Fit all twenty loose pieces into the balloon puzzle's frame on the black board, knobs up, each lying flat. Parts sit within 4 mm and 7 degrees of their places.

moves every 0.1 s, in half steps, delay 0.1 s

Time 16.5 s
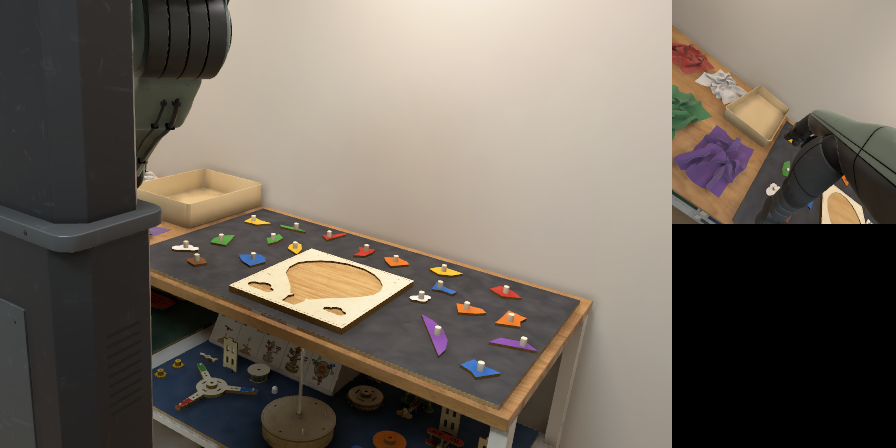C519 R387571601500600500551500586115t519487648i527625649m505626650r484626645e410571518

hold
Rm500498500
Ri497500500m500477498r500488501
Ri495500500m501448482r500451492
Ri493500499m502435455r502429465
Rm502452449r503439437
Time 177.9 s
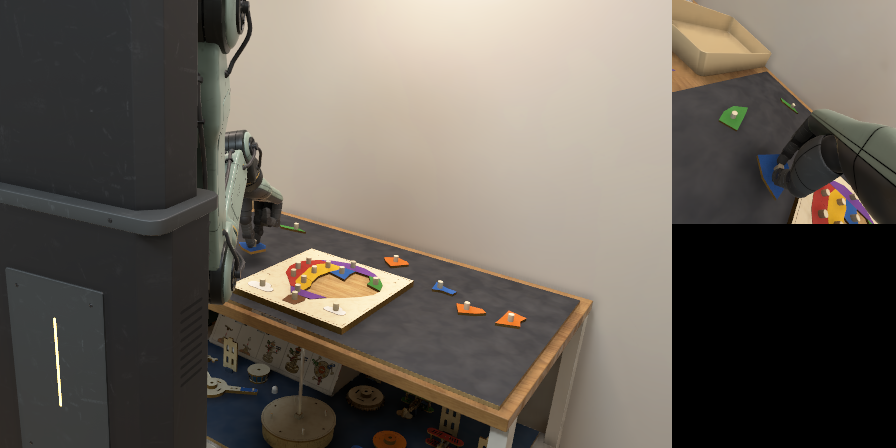C519 R463628592500600500540500592000t520542648i522568650m508554578r487550569e456603483

R512492493500508500500
R530488480500520500500
R551486465500534500500
R573486451500550500500
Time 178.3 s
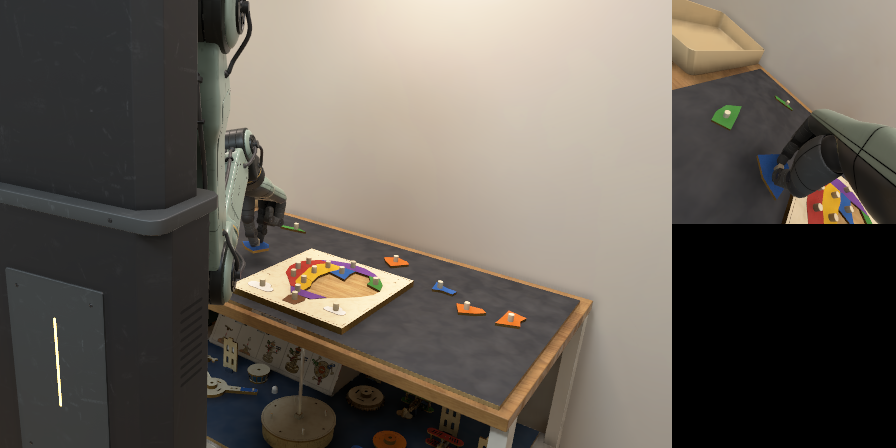C519 R468626589500600500551500586000t520542648i522568650m508554578r487550569e457603481

R588488440500560500500
R595492436500566500500
R598498434497568499500
R597502435497566499500
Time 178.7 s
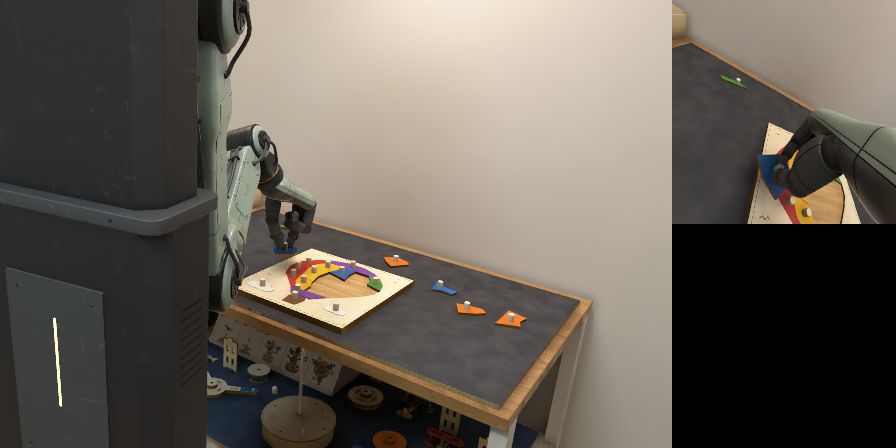C519 R488624576499600501584500555000t520542648i522568650m508554578r487550569e458604478

R590504439498562497500
R572508452498550497500
R550510468497536499500
R530514480497520499500
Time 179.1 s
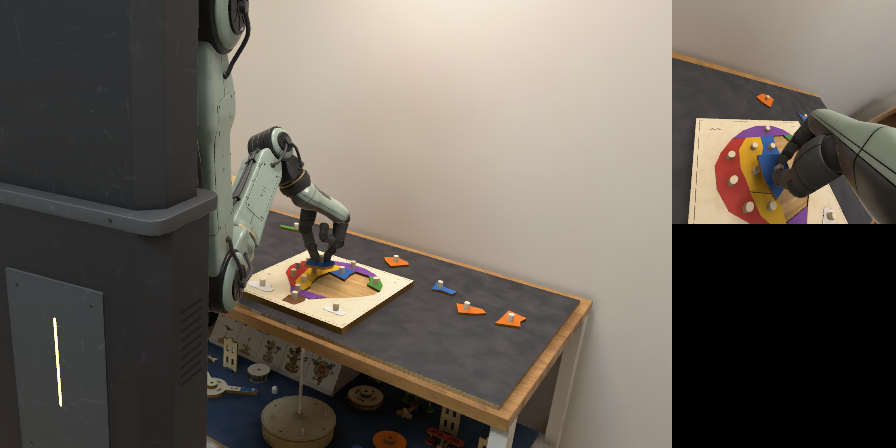C519 R505625565499600501599500516000t520542648i522568650m508554578r487550569e460603479

R514514492498508497500
R502516496500504493500
R497516499501500490500
R497518499
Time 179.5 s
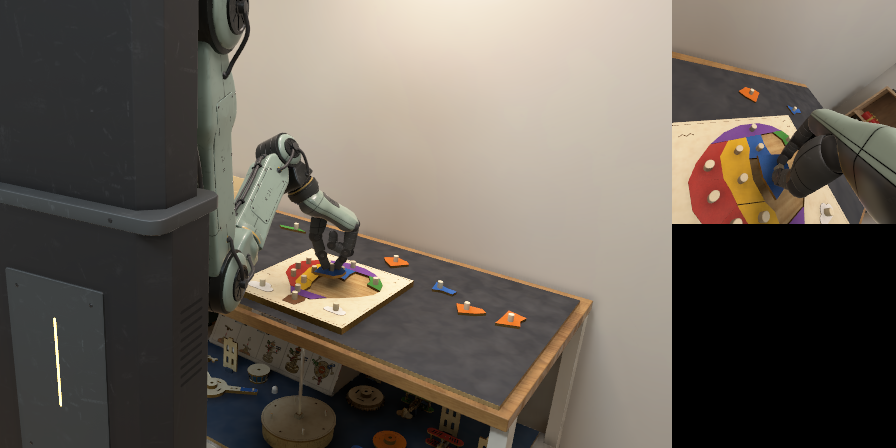C519 R508629563502600501599497510000t520542648i522568650m508554578r487550569e459604477

R500518500501500497500
R500516500
R499514503
R498508508
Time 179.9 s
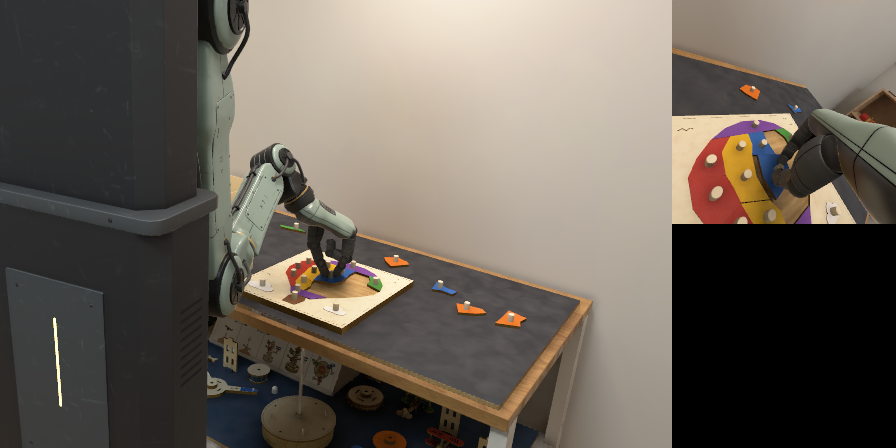C519 R508632563505600501599495510000t520542648i522568650m508554578r487550569e459604475

R495504515
R496504509
hold
hold
